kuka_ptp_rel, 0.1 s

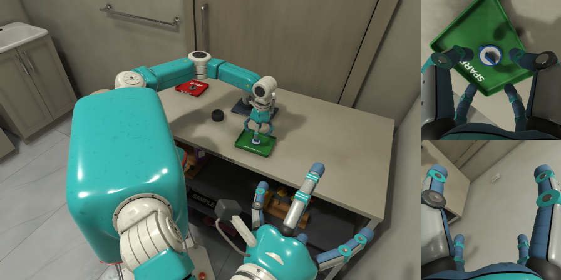R joints 24 65 70 132 -71 90 -79, 265 -390 468, 83 55 -7, 56 -82 13, 126, tips 0 -73 123, 72 0 123, 0 72 123, -72 0 123. L joints 76 45 -68 88 -94 90 111, 507 185 63, -1 0 -100, 59 81 -1, 62, tips 0 38 123, 38 0 123, 0 -38 123, -38 0 123. Torso joints 436. Base. Camera 75 -544 796, 21 70 -69, 95 -30 -1

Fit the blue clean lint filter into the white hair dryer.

R: PTP_REL {A1 -0.01, A2 -0.04, A3 0.05, A4 -0.03, A5 0.02, A6 0.04, A7 -0.05}
L: PTP_REL {A1 -0.58, A2 -0.19, A3 -0.35, A4 -0.05, A5 -0.54, A6 -0.63, A7 0.01}
L: GRIP(53.2)
L: SET_thumb({thumb_x 0.0, thumb_y -2.0, thumb_z 0.0})
L: SET_index({index_x -1.5, index_y 0.0, index_z 0.0})
L: SET_middle({middle_x 0.0, middle_y 1.5, middle_z 0.0})
L: SET_ring({ring_x 2.0, ring_y 0.0, ring_z 0.0})
